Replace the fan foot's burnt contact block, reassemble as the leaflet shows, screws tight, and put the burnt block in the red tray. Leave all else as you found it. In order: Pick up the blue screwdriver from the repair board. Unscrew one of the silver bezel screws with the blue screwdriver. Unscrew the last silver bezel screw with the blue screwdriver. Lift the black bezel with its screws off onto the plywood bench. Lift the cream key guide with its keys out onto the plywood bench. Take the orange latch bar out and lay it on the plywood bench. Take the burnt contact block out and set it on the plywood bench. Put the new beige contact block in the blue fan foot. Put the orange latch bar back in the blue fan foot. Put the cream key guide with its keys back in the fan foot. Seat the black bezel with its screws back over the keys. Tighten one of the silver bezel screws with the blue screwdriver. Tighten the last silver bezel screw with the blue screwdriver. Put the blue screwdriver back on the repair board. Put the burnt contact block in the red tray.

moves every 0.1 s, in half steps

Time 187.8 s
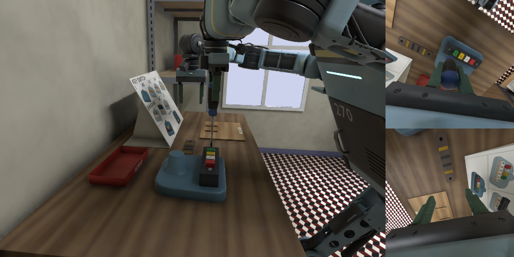C518 R502553478500600500400500509066e566510520 L519538424500600500528500404029e541485351

L498498502500384500500e510476504
L498500500500384500500
L498498500498384500500
L498502500498392500500e512478508
L500508500500432500500
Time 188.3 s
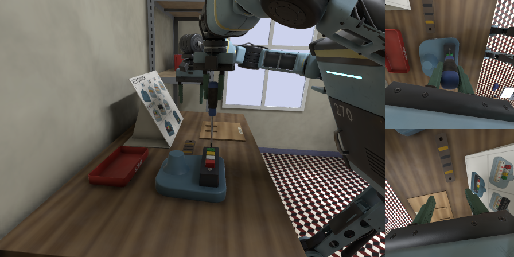C518 R502553478500600500400500509066e566510520 L518538424500600500598500479029e544480352

L500512500500484500500
L500510500500544500500
L502504500502590500500
L502504500502612500500e490520492
L500504500502618500500
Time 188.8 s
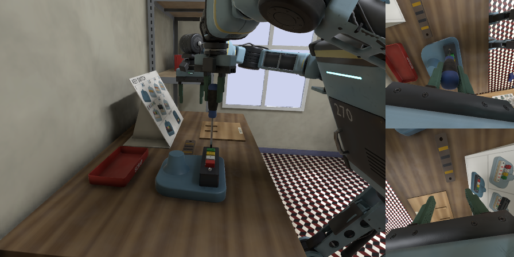C518 R502553478500600500400500509066e566510520 L519539424500600500579500439029e543482351

L500504500502620500500
L500504498502618500500e490522494
L498504498502620498500
L498504498502620500500e490524496
L500504498502618500500
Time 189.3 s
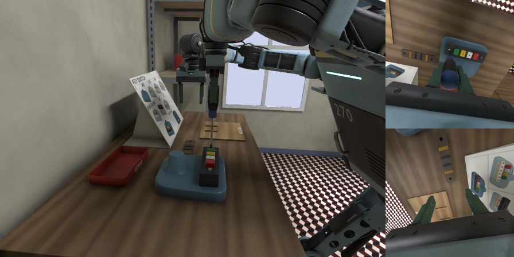C518 R502553478500600500400500509066e566510520 L519540424500600500482500402029e540488350

L500504498502618500500e494516496
L498504498500618500500
L498504498500620500500
L498504498500620500500e494520498
L498504498500618500500
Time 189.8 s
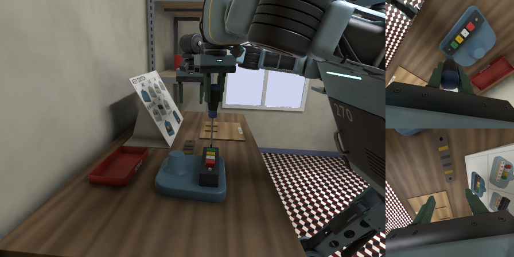C518 R502553478500600500400500509066e566510520 L519540424500600500404500471029e539493350

L498504498500616500500e496514502
L498504498500616500500
L498504498500618500500e496514502
L498504500500618500500
L498504500500616500500e498508504
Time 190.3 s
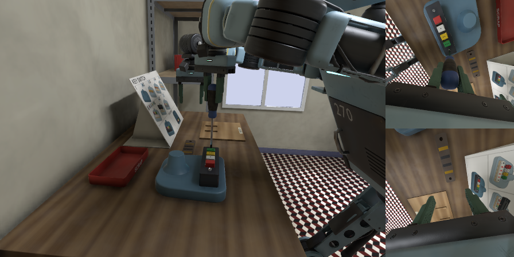C518 R502553478500600500400500509066e566510520 L518540424500600500430500572029e538497350

L498504502500618500500
L500504502500618500500
L500504502500610500500e498512504
L500504500500570500500
hold
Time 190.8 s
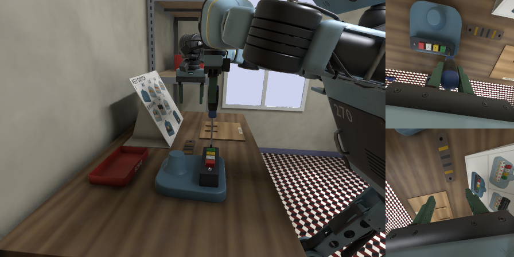C518 R502553478500600500400500509066e566511520 L518540424500600500517500599029e537499351

L500504498500504500500
hold
L500502500
L500496500
L500488500500492500500
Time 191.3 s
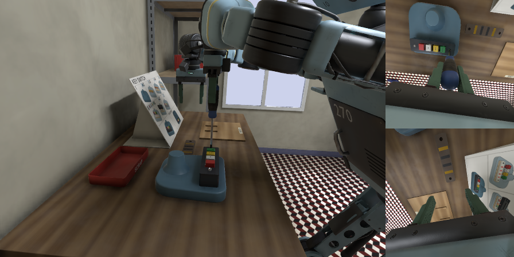C518 R502553478500600500400500509066e566511520 L518540424500600500519500598029e537499351

L500488498500452500500
L500496498498408500500e502486498
L500500498498386500500
L500498498500384500500
L500500498500384500500e504486496
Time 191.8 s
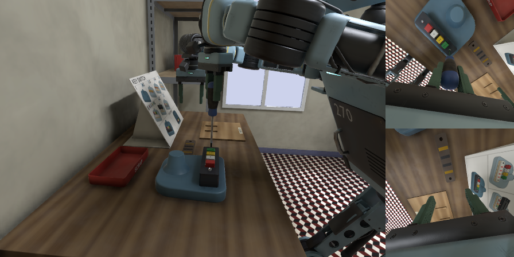C518 R502553478500600500400500509066e566510520 L518538424500600500443500582029e538497350

L500500498498384500500
L502498500498384500500
L502498500500384500500e504484496
L502500500500386500500
L502500500498384500500
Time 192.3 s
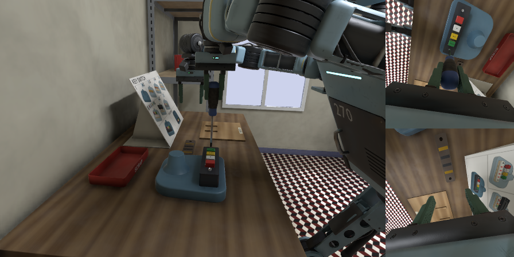C518 R502553478500600500400500509066e566510520 L519538423500600500401500489029e539492349

L502502502498384500500e506484500
L500498502500384500500
L500498502500384500500e506482500
L500500502500384500500
L500500502500384500500e508478502
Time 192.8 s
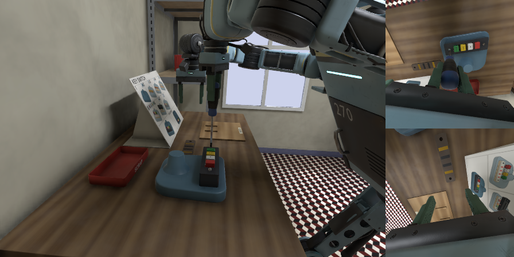C518 R502553478500600500400500509066e566510520 L519538424500600500464500407029e540488350

L500500502500384500500
L500498502498384500500
L500498502498384500500e510478506
L500500500500384500500
L498500500500384500500e510476506
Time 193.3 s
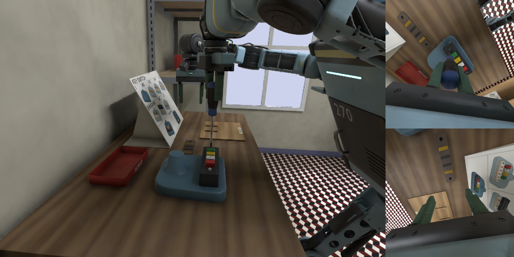C518 R502553478500600500400500509066e566510520 L519538424500600500566500425029e543483351

L498500500500384500500
L498500502498392500500
L500508502500432500500
L500514500500482500500
L500510498500544500500e496508498
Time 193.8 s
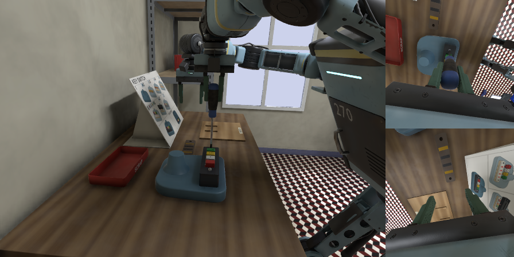C518 R502553478500600500400500509066e566510520 L518540424500600500599500488029e544480352

L502504500502592500500e492514496
L502504500502614500500
L500504500502618500500
L500504498502618500500e488526494
L500504498502618500500
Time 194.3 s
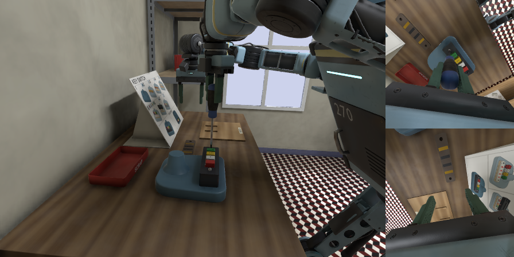C518 R502553478500600500400500509066e566510520 L519540424500600500545500411029e542485351

L500504498502618500500e492520492
L498504498502618500500
L498504498502618500500e492520496
L498504498500620500500
L498504498500620500500e494518500
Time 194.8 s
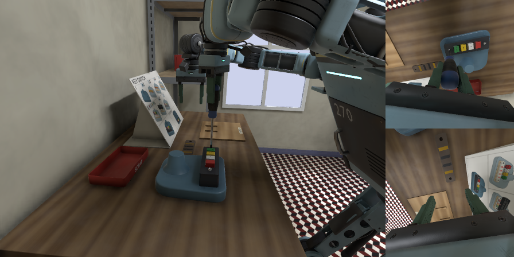C518 R502553478500600500400500509066e566510520 L519540424500600500442500419029e540490350

L498504498500618500500
L498504498502618500500e494516500
L498504498502618500500
L498504498500620500500
L498504500500618500500e496516504
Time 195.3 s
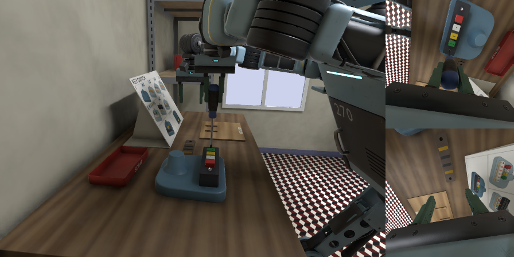C518 R502553478500600500400500509066e566510520 L519540424500600500401500514029e538495350

L498504500500618500500
L498504500500618500500e498512500
L500504500502618500500
L500504500500618500500e498510502
L500504502500618500500
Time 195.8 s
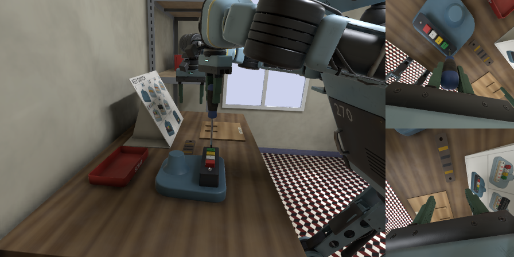C518 R502553478500600500400500509066e566510520 L518540424500600500467500594029e538498350

L500504502500610500500
L500504500500570500500
hold
L500504498500506500500
hold
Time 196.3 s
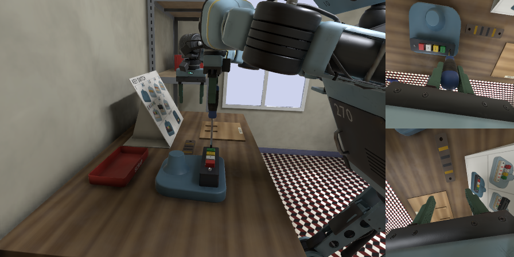C518 R502553478500600500400500509066e566510520 L518540424500600500519500598029e537500351

hold
L500496500e502492500
L498488500500492500500e502484500
L498488498500452500500e504484500
L500496498500408500500e500490498
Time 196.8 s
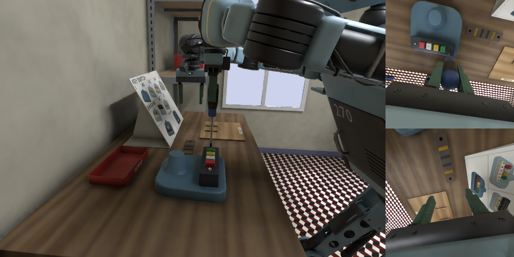C518 R502553478500600500400500509066e566511520 L518539424500600500504500600029e538498351

L500498498500388500500
L500502498498384500500
L500498498498384500500e504488496
L502498498498384500500
L502498498500384500500e504482498
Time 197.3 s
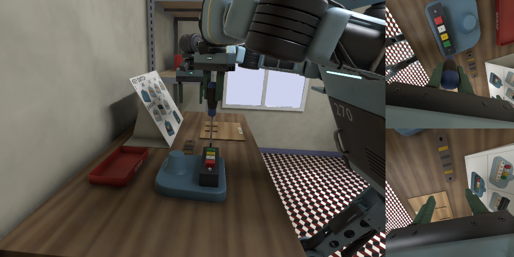C518 R502553478500600500400500509066e566510520 L518538423500600500414500551029e538495350

L502502500500384500500
L502500500500384500500
L502498502500384500500e506480500
L500498502500384500500
L502498502498382498500
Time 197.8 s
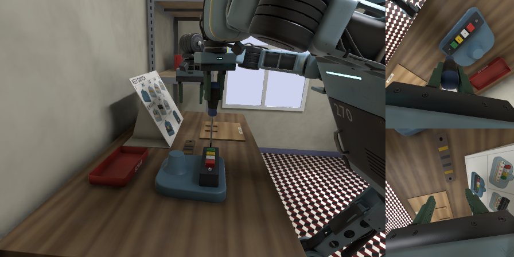C518 R502553478500600500400500509066e566510520 L519538424499600500415500448029e540490350

L502502502498384498500e506484504
L500500502500384500500
L500498502500384502500e508478500
L500500500498384500500
L500498502498384500500e510478506
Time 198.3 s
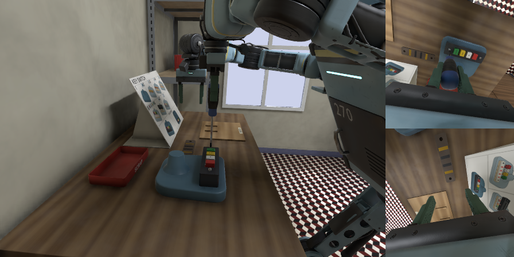C518 R502553478500600500400500509066e566510520 L519538424500600500507500400029e541486351

L500500502500382500500
L500500502500384500500e510478502
L498500500500384500500
L498498500498384500500
L498500500498392500500e514474508
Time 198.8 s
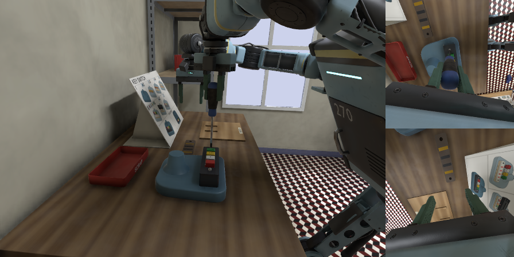C518 R502553478500600500400500509066e566510520 L519538424500600500592500460029e544480352

L500508502500432500500
L500514500500482502500
L500512500500544500500
L500504500502592500500
L500504498502614500500e488522492
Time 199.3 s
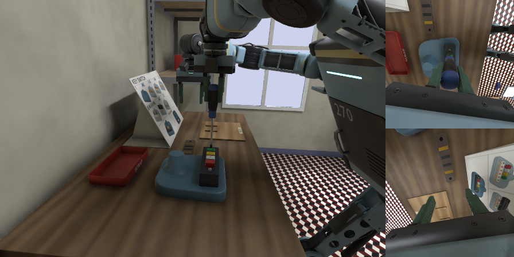C518 R502553478500600500400500509066e566510520 L519540424500600500590500457029e544481352

L500504498502618500500
L500504498502620500500
L500504498502620500500e488526494
L498504498502618500500
L498504498500618500500e492522496
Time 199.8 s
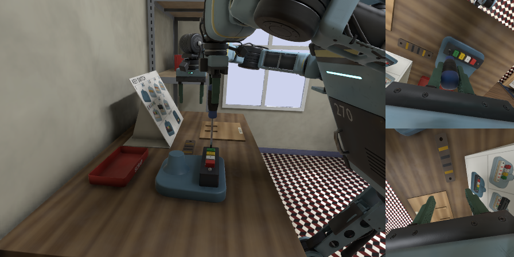C518 R502553478500600500400500509066e566510520 L519540424500600500503500400029e541487350

L498504498500618500500
L498504498502618500500e494518494
L498504498502618500500
L500504498502610502500
L500504498500570502500e498506496
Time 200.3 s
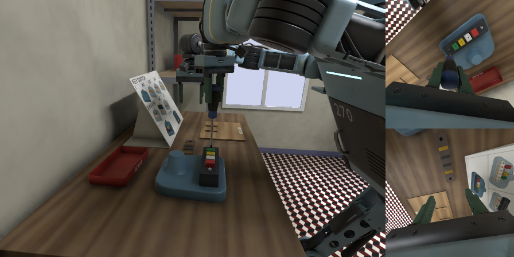C518 R502553478500600500400500509066e566510520 L519540424500600500414500449029e539492349

L498504500500526500500
L498504500
hold
L500504500500506500500
L498504498500528500500
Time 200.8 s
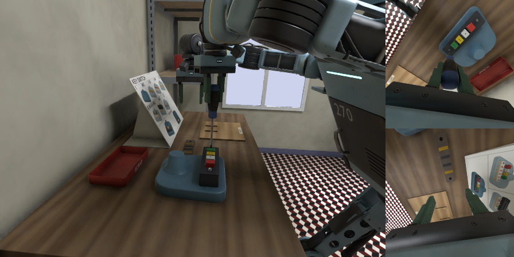C518 R502553478500600500400500509066e566510520 L519540424500600500408500460029e539492349

L498506498500552500500
L498506500500564500500
L498506500500566500500
L498506500500566500500e498508502
L498506498500566500500
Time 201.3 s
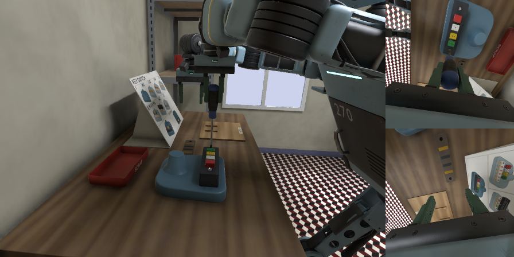C518 R502553478500600500400500509066e566510520 L518540423500600500401500513029e538494350

L500506500500566500500
L500506500500568500500
L498506500500568500500e498508500
L498506500500566500500
L500506500500566500500
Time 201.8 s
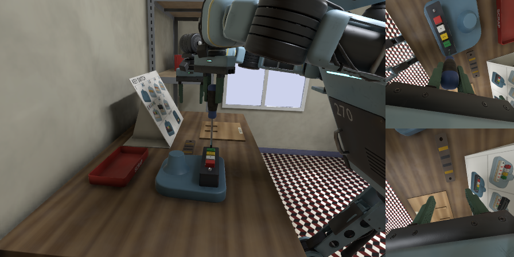C518 R502553478500600500400500509066e566510520 L518540424500600500426500567029e538496350

L500506500500568500500e498506500
L500506500500568500500
L500506500500566500500
L500506500500552500500
L500506500500534500500
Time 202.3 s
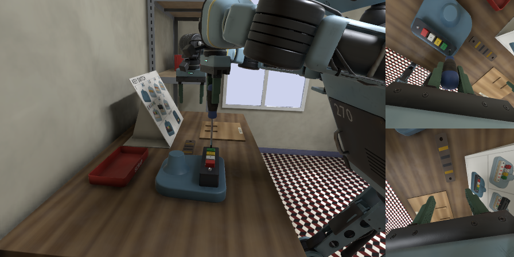C518 R502553478500600500400500509066e566510520 L518540424500600500472500596029e538498350

L500506500500526500500
L500506500500526500500
L500506500500526500500
L500506500500526500500
L500506502500526500500e500500502
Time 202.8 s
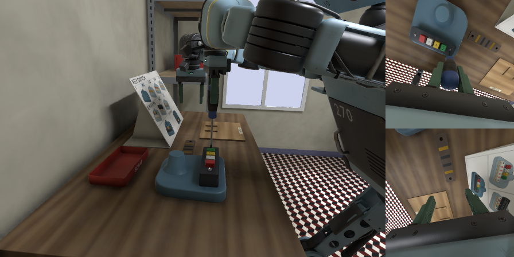C518 R502553478500600500400500509066e566510520 L518540424500600501492499600029e537499350

L500506502498528500500
L500500500500492500500
hold
hold
hold
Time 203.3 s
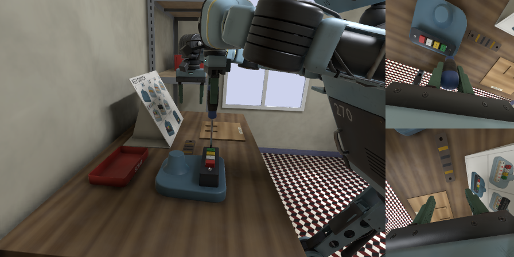C518 R502553478500600500400500509066e566510520 L518540424500600501492499600029e537499350

hold
L500488502
L500478502498494500500
L500470500498456500500
L500470498500414500500
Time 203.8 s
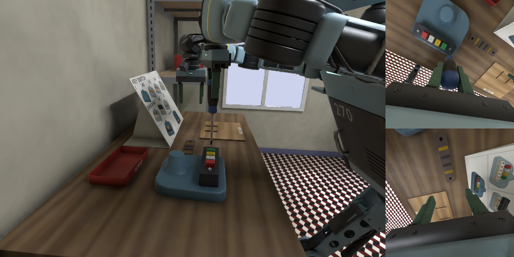C518 R502553479500600500400500509066e566510520 L518535424500600500470500595029e538496351

L500472496500394500500e506476498
L502480494498392500500e506478496
L502490488498392500500e504482490
L500494482500392500500e503480478
L499500472500392500500
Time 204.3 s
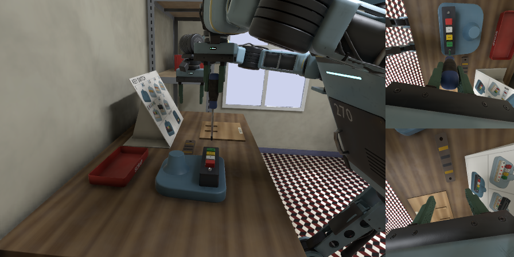C518 R502553478500600500400500509066e566510520 L518531421500600500403500525029e539491348

L497496468500392500500
L499498462498392498500e503486466
L497496458498390498500e507480458
L497496454500390500500e507480454
L497496452500392500500e507484454
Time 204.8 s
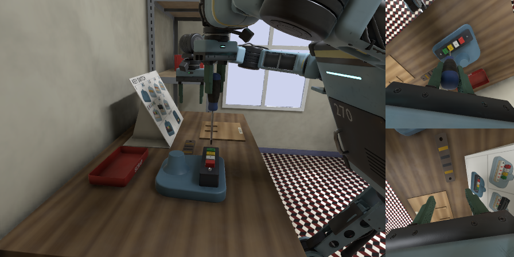C518 R502553478500600500400500509066e566510520 L518531409500600500429500430029e540487338

L495500452498392500500e509486456
L495502452498392500500e511482460
L495500452500392500500e515478456
L495500454500392500500
L495502458498390500500
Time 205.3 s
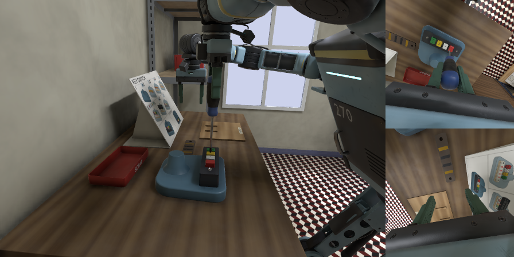C518 R502553478500600500400500509066e566510520 L517531397500600500522500402029e544482326

L495502464498392500500e515482472
L495502468500392500500e515480476
L495502474500392500500e515480480
L495500480500392500500e514478490
L496500488500398500500e512480496
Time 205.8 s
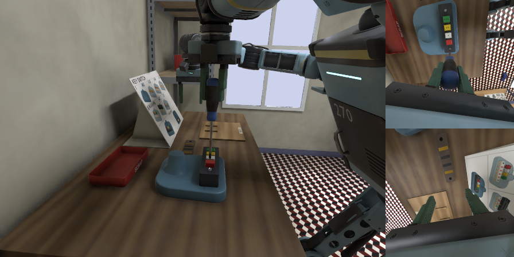C518 R502553478500600500400500509066e566510520 L515532389500600500594500467029e548477320

L498500496498436500500e508486500
hold
L500498500
L500498500500500500500
hold
L500502500
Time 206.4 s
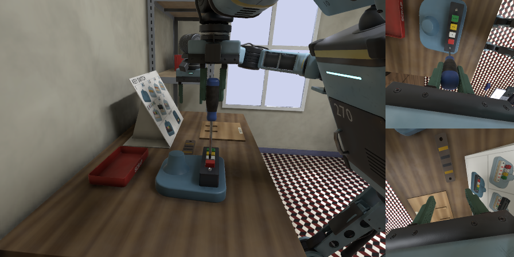C518 R502553478500600500400500509066e566510520 L515532389500600500599500486029e549475320

L502518502
L504532502502500500500
L502530500
L500520500
L500516500
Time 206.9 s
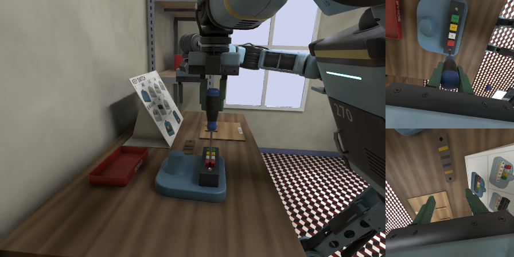C518 R502553478500600500400500509066e566510520 L515538389500600501599500485029e548478319

L502516500500508502500
L502510500500546502500
L500504500500586500500e492518496
L500504498500606500500
L500504498502612500500e492524490
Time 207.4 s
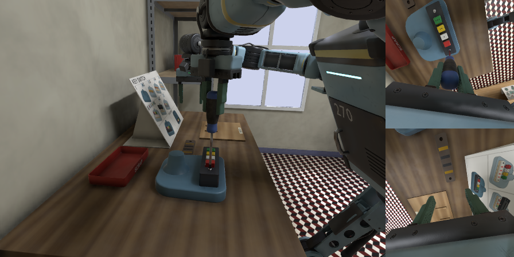C518 R502553478500600500400500509066e566510520 L516539389499600500571501429029e546482318

L500504498502612500500
L500504498500610500500e492522496
L500504498500610500500
L498504498500604500500e494518496
L498504498500566500500
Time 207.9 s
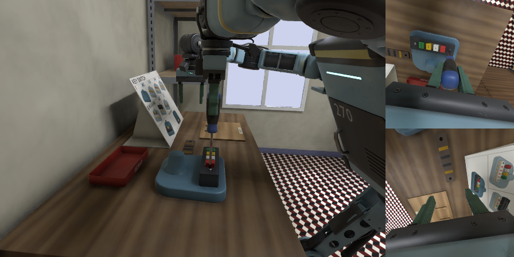C518 R502553478500600500400500509066e566510520 L516539389500600500481500402029e544487317

L498504498500524500500
hold
hold
L500496500
L500490502500492500500
L500488502500454500500
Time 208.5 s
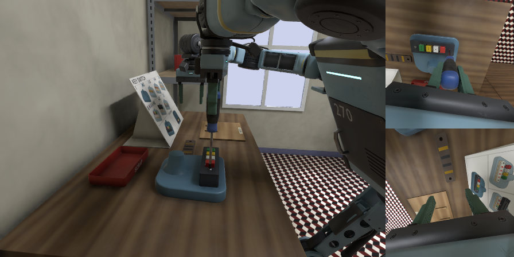C518 R502553478500600500400500509066e566510520 L516539389500600500479500402029e544487317

L500494502500414500500e506482504
L500498502500394500500
L500498502500390500500e508476508
L498500500500390500500
L498500500500390500500e510476504
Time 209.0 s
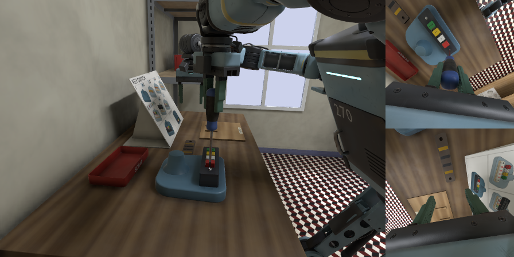C518 R502553478500600500400500509066e566511520 L516538389500600501566501425029e546482318

L498500500500390500500
L500500500498398498500
L500508500500434498500e506486506
L500514500500484500500e502496502
L500510500500546502500e494512498
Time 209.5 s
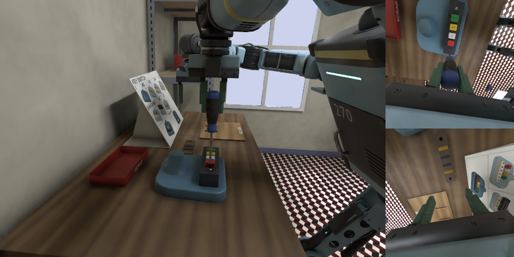C518 R502553478500600500400500509066e566511520 L516539389500600501599500483029e548478319

L502504500500592502500e490522494
L500504500502612500500
L500504498502618500500e490528490
L500504498502620500500
L500504498502620500500e492524492
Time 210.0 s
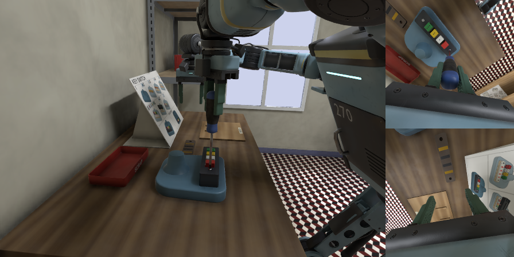C518 R502553478500600500400500509066e566510520 L516539389500600500541501409029e545484318

L498504500500618500500
L498504500502618500500
L498504498502618500500e494522494
L498504498502618502500
L498504498502618502500
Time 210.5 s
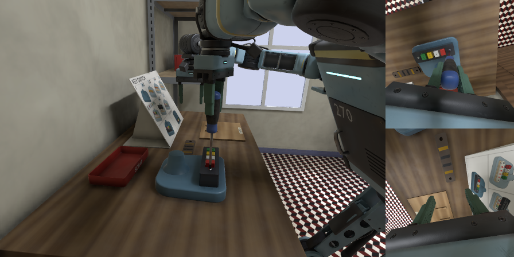C518 R502553478500600500400500509066e566511520 L516539389500600500438500421029e543490317

L496504500502618500500e494520498
L496504500502618500500
L496504500502618502500e496518496
L498504500502618502500
L496504500502620502500e496516498
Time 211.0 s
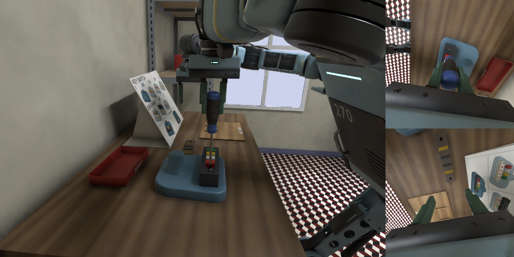C518 R502553478500600500400500509066e566511520 L516539389500600500402500518029e542495317

L496504502502620500500
L496504502502618500500
L498504502502618502500e496516500
L500504502502618502500
L500504502502618502500e498516496
